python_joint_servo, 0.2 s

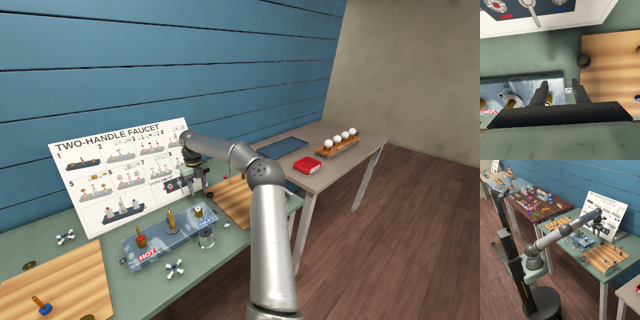R joints -133 -55 -113 68 -48 90 11, 621 -165 89, -9 0 -100, 1 -100 -1, 47. Torso joints 377. Base. Camera 4 94 595, 68 -54 -49, -62 -79 0
arm.servo_j([-2.317, -0.955, -1.973, 1.187, -0.831, 1.578, 0.189])
arm.gripper.move(0.047)
torso.move(0.377)
base.move(0.000, 0.000, 0.000)

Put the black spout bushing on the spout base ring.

arm.servo_j([-2.330, -1.006, -2.026, 1.087, -0.855, 1.577, 0.099])
torso.move(0.376)
